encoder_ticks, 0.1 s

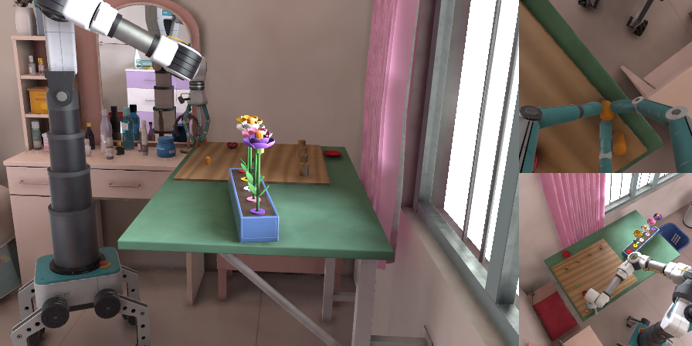R joints 63 11 -91 94 62 -86 -2, 494 93 815, 0 0 -100, 6 100 0, 13, tips 0 -11 198, 12 6 199, -12 7 199. Torso joints 440. Base. Camera 22 -1792 1253, 35 89 -28, 93 -36 2
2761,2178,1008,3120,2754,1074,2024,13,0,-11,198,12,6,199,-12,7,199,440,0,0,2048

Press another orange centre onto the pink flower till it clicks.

2764,2180,1011,3126,2757,1069,2026,0,0,-3,196,0,0,194,1,0,194,440,0,0,2048
